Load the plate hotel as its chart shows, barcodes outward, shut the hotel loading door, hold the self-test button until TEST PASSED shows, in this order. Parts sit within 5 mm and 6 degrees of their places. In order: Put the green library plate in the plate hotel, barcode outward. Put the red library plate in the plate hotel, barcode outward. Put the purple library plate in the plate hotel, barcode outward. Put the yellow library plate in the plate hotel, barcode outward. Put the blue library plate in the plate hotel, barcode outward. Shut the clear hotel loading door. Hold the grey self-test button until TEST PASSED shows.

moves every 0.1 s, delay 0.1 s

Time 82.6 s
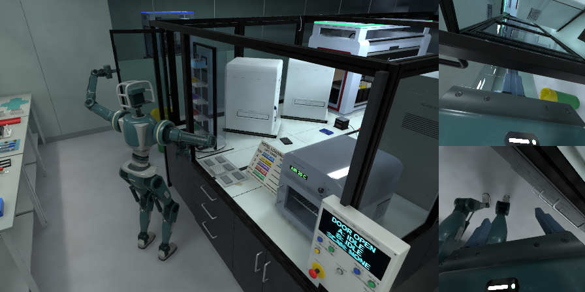C529 R424797725500600500598500480094e481721680 L275633858576500565500600500000e239682766

L512499457500506500500e495540509
L517498444500509500500e501548519
L520498442500509500500e510542525
L521499443500510500500e513532524
L520500447500510500500e512521519
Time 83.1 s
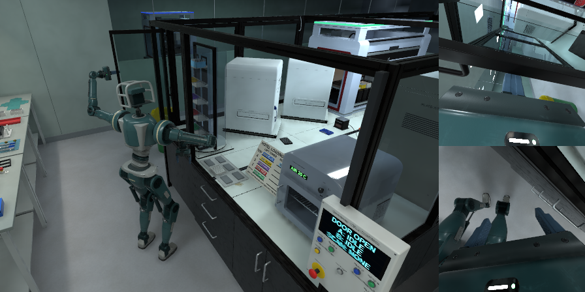C529 R424797725500600500598500480094e481721680 L281633837583500556500600500000e239701773

L513501464499507500500e510511515
L506501485e508505511
Le507500510
L501500500500501501500e508501510
Le510501512
